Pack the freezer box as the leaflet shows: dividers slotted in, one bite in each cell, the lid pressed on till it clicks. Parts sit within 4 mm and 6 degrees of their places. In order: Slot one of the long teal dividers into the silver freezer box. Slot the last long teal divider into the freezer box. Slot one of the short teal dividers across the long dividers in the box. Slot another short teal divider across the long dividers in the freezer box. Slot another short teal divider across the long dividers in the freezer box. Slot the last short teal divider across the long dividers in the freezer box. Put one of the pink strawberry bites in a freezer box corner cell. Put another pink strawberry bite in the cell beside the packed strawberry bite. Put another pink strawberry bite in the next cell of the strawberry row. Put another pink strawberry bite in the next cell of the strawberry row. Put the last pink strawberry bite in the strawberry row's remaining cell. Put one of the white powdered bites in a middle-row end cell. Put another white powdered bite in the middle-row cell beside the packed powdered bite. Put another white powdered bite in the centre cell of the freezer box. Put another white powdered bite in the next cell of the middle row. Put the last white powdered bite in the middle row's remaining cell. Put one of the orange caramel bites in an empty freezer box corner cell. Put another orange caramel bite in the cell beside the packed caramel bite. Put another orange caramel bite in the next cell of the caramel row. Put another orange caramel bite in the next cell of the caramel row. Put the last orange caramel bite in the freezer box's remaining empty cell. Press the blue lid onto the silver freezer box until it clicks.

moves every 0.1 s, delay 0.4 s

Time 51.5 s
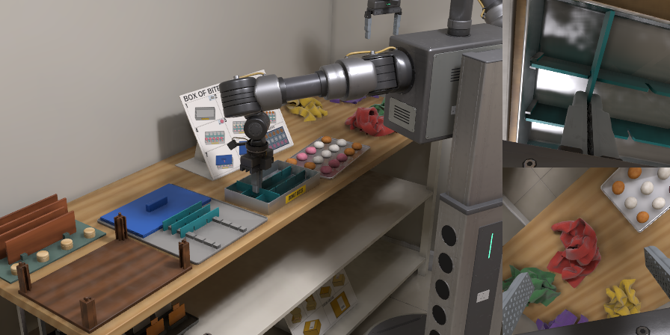C524 R618648863500600500411500455110e674575832 L506740739500600500561500579002e495645686

hold
hold
hold
hold
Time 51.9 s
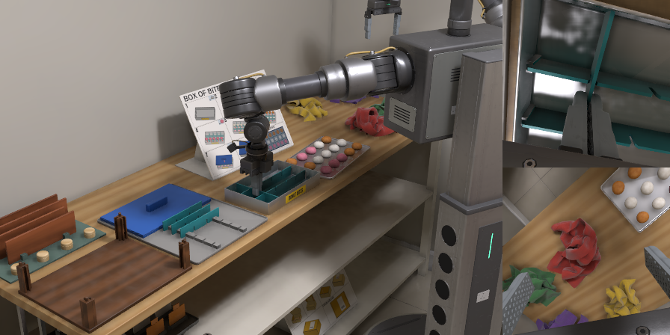C524 R618648863500600500411500455110e674575832 L506742739500600500562500579002e495646686

hold
L500500499
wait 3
L500500500500500500518
hold
hold
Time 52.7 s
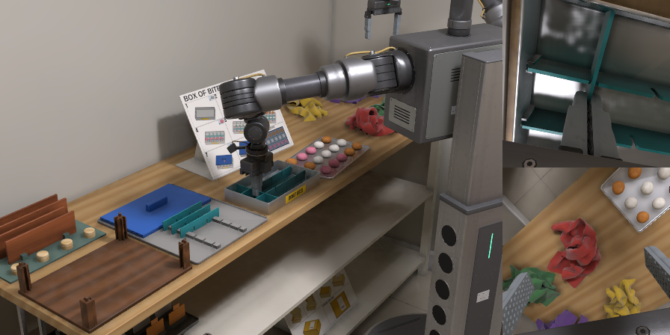C524 R618648863500600500411500455110e674575832 L506742739500600500561500579002e495646686

hold
L500493500
L500479500
L498472497500496500500
L494476492500489500500
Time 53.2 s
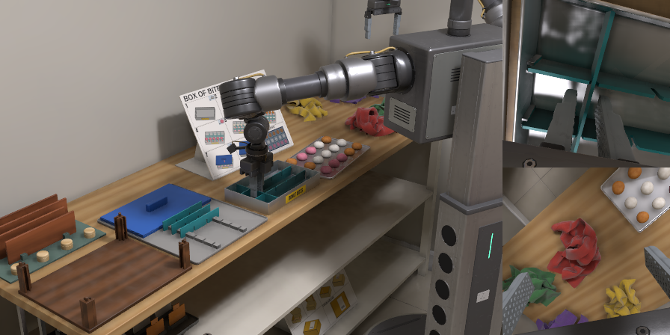C524 R618648863500600500411500455110e674575832 L506743739500600500561500579020e495646686

L488485486500483500500
L484493483500481500500
L482498481500481500500
L482499481500481500500
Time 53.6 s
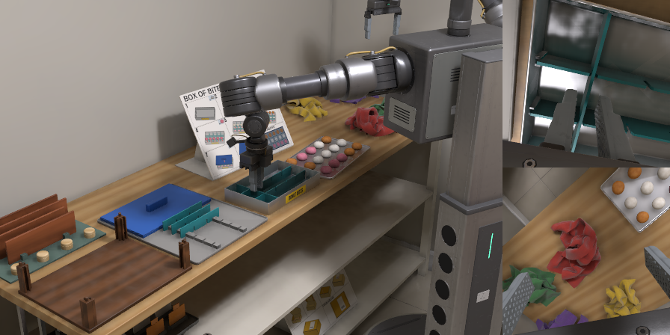C524 R618648863500600500411500455110e674575832 L505736739500600500560500580020e495644684

L483499482500481500500
L483500482500481500500
L482500480500481500500
L482500480500482500500
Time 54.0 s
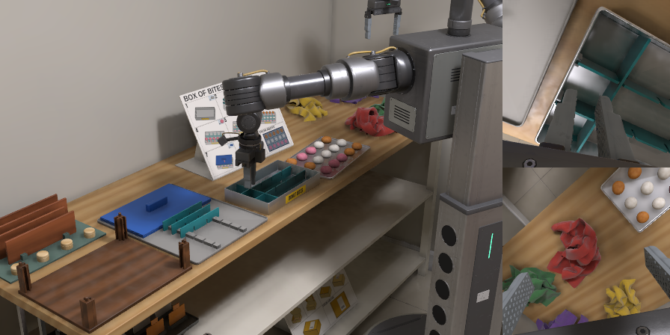C524 R618648863500600500411500455110e674575832 L499732732500600500537500593020e497641676

L483500481500481500500e506498487
L483500481500481500500e506500488
L482499481500481500500e505500489
L482499481500482500500e504498490
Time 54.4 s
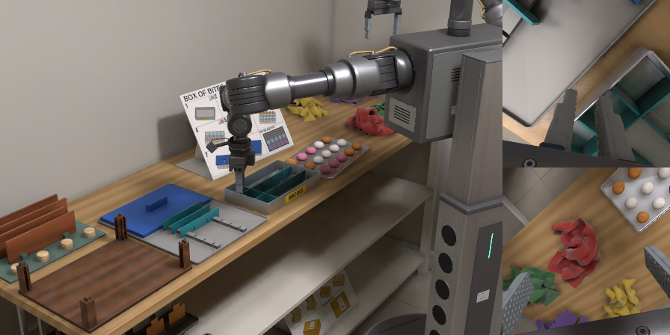C524 R618648863500600500411500455110e674575832 L492732725500600500511500599020e500638670

L482500481500481500500e504498492
L483500481500481500500e504499492
L483500482500481501500
L482500481500481501500
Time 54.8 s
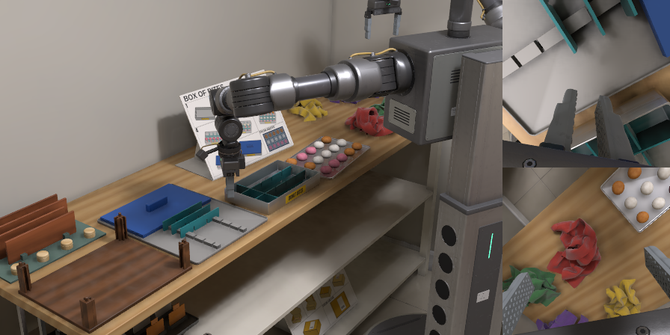C524 R618648863500600500410500455110e674575832 L485732716500600500484500599020e502638664

L483500481500481500500
L483500481500481500500
L482501481499481500500
L483503481500482500500
